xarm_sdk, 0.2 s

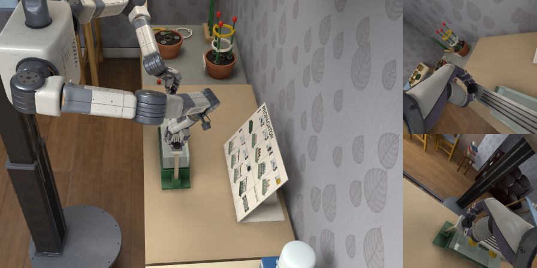R 489 -19 1036, 0 0 -100, -98 -17 0, 22, tips 14 29 124, 24 66 125, 6 66 124, -10 40 64, -21 39 58. L 445 295 1036, 0 0 -100, -50 -87 0, 22, tips 16 -30 124, 24 -66 126, 6 -66 125, -10 -41 64, -21 -39 58. Camera 522 -1214 2295, 3 71 -71, 100 2 7
right.set_servo_cartesian([488.8, -19.0, 1035.9, -179.9, -0.3, -80.0])
right.set_gripper_position(199)
right.move_thumb(14.0, 28.8, 123.8)
right.move_index(24.0, 66.4, 125.4)
right.move_middle(6.2, 66.1, 124.4)
right.move_ring(-9.5, 40.3, 63.8)
right.move_little(-21.4, 38.9, 58.1)
left.set_servo_cartesian([445.4, 294.8, 1035.7, 179.9, 0.1, -29.7])
left.set_gripper_position(192)
left.move_thumb(15.9, -29.6, 124.2)
left.move_index(24.0, -66.2, 125.5)
left.move_middle(6.2, -66.5, 125.0)
left.move_ring(-10.0, -40.6, 63.7)
left.move_little(-21.0, -38.9, 58.0)

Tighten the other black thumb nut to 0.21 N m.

right.set_servo_cartesian([488.8, -19.0, 1035.9, -179.9, -0.3, -103.0])
right.set_gripper_position(58)
right.move_thumb(17.0, 46.8, 118.8)
right.move_index(22.0, 55.4, 122.4)
right.move_middle(6.2, 57.1, 121.4)
right.move_ring(-9.5, 40.3, 60.8)
right.move_little(-20.4, 39.9, 55.1)
left.set_servo_cartesian([445.8, 295.7, 1035.7, 179.9, 0.1, -53.2])
left.set_gripper_position(54)
left.move_thumb(16.3, -48.7, 117.6)
left.move_index(22.0, -54.2, 122.5)
left.move_middle(6.2, -56.5, 122.0)
left.move_ring(-10.0, -40.6, 60.7)
left.move_little(-20.0, -38.9, 55.0)
